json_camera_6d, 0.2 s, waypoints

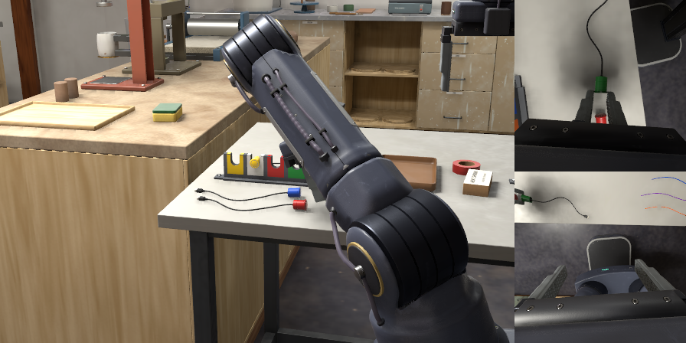R 347 -133 993, 2 95 31, 99 3 -15, 110. L 125 41 1257, 36 93 12, -46 28 -84, 21. Camera 476, -1 -95 -31
{"right": {"position": [0.347, -0.133, 0.993], "rotation": [0.154, -0.311, 0.938, 0.988, 0.033, -0.151], "gripper": 0.110}, "left": {"position": [0.125, 0.041, 1.257], "rotation": [0.813, -0.244, -0.528, -0.461, 0.283, -0.841], "gripper": 0.021}}

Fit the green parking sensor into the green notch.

{"right": {"position": [0.347, -0.133, 0.993], "rotation": [0.154, -0.312, 0.938, 0.988, 0.034, -0.151], "gripper": 0.110}, "left": {"position": [0.123, 0.009, 1.247], "rotation": [0.871, -0.243, -0.428, -0.349, 0.308, -0.885], "gripper": 0.000}}
